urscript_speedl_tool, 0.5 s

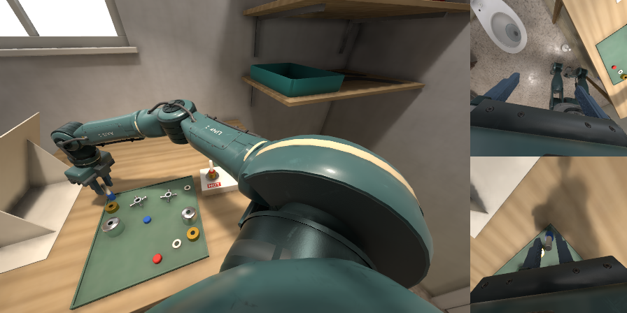R -452 416 362, -14 99 3, 16 0 99, 28. L -380 142 -194, 0 100 0, 49 0 87, 110. Base. Head -61 38. Camera 1304, 0 61 79, 100 0 0

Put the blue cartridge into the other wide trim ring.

speedl(in_tool([0.000, 0.000, 0.000, 0.00, 0.00, 0.02]), a=5) # right
rq_move(255) # right
speedl(in_tool([0.000, 0.000, 0.000, 0.00, 0.00, 0.00]), a=5) # left
rq_move(0) # left
set_base([0.000, 0.000, 0.000])
set_head([0.00, 0.00])
